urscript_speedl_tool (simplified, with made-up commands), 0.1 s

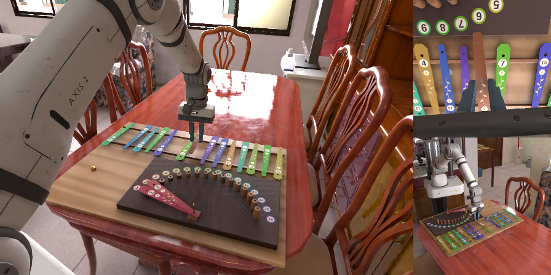R -20 434 728, 0 100 1, -98 0 20, 19. Base. Camera 513, 2 51 86, 100 -3 0

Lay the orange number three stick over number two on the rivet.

speedl(in_tool([0.245, 0.011, -0.074, -0.02, 0.02, -0.89]), a=5)
rq_move(224)
set_base([0.000, 0.000, 0.00])
